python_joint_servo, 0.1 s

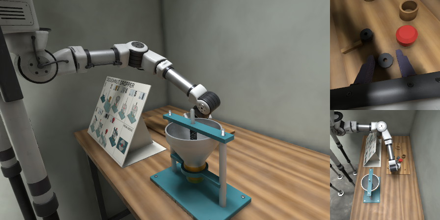R joints 9 93 120 86 105 102 -155, 695 -261 33, 36 63 -69, 86 -51 -1, 46. Torso joints 664. Base. Camera -11 -739 399, 72 62 -31, 63 -77 -8
arm.servo_j([0.157, 1.618, 2.101, 1.492, 1.824, 1.785, -2.707])
arm.gripper.move(0.046)
torso.move(0.664)
base.move(0.000, 0.000, 0.000)

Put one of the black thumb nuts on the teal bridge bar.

arm.gripper.move(0.006)
